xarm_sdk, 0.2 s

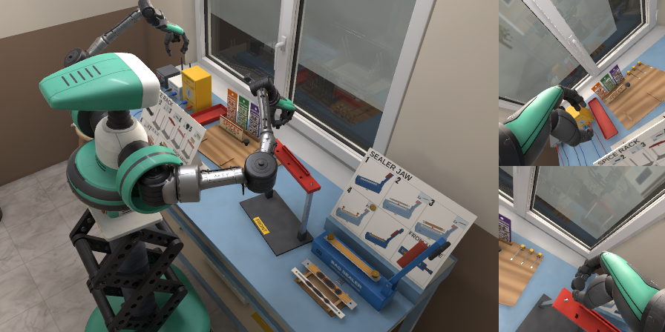R 584 -68 374, 0 1 -100, 100 1 0, 22, tips 15 26 125, 24 63 126, 7 63 125, -10 43 56, -22 42 51. L 439 450 462, -1 0 -100, -100 0 1, 44, tips 15 -17 125, 24 -76 125, 6 -76 125, -10 -40 66, -21 -39 59. Base. Camera -275 -1066 1317, 44 60 -66, 83 -56 4
right.set_servo_cartesian([584.0, -68.1, 374.3, 179.8, -0.7, 90.5])
right.set_gripper_position(195)
right.move_thumb(14.8, 26.2, 124.6)
right.move_index(23.9, 63.4, 126.2)
right.move_middle(6.7, 63.1, 124.9)
right.move_ring(-10.3, 43.1, 55.7)
right.move_little(-22.0, 41.5, 50.8)
left.set_servo_cartesian([439.1, 450.1, 462.3, 179.6, 0.3, -90.0])
left.set_gripper_position(387)
left.move_thumb(15.1, -17.4, 124.6)
left.move_index(23.8, -76.1, 125.2)
left.move_middle(6.1, -76.1, 124.8)
left.move_ring(-9.6, -40.0, 65.7)
left.move_little(-21.2, -39.1, 59.3)
base.move(0.0, 0.0, 0.0)

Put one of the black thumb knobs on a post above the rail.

right.set_servo_cartesian([583.4, -69.1, 374.6, 179.7, -0.8, 90.5])
right.set_gripper_position(62)
right.move_thumb(16.6, 42.1, 120.5)
right.move_index(22.2, 52.9, 123.2)
right.move_middle(6.4, 56.7, 122.3)
right.move_ring(-10.4, 43.3, 55.3)
right.move_little(-21.3, 41.7, 51.5)
left.set_servo_cartesian([438.3, 448.9, 463.3, 179.7, 0.3, -90.0])
left.move_thumb(15.3, -17.6, 123.9)
left.move_index(23.8, -76.5, 125.2)
left.move_middle(6.0, -76.3, 124.8)
left.move_ring(-9.6, -40.1, 65.5)
left.move_little(-21.0, -39.3, 59.5)
base.move(-1.4, -10.5, -6.8)
